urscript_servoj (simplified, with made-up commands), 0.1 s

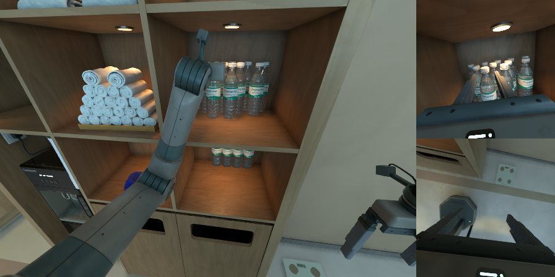R joints -21 114 20 138 -77 72 -125, 383 -385 1073, 0 0 -100, 0 -100 0, 128. L joints 69 -3 -22 107 -6 -86 20, 785 60 1458, 100 -8 0, -8 -100 0, 53. Torso joints 755. Base. Head 6 29. Camera 146 6 1507, 87 9 -48, 10 -99 0
right: servoj([-0.3691, 1.9958, 0.3507, 2.4091, -1.3382, 1.2502, -2.1871])
right: rq_move(0)
left: servoj([1.2100, -0.0490, -0.3870, 1.8592, -0.0982, -1.5078, 0.3557])
left: rq_move(150)
set_torso([0.755])
set_base([0.000, 0.000, 0.0000])
set_head([0.1009, 0.5008])

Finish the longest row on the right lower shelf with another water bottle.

left: servoj([1.2113, -0.0485, -0.3863, 1.8420, -0.0976, -1.4909, 0.3566])
set_base([0.000, 0.000, -0.0002])
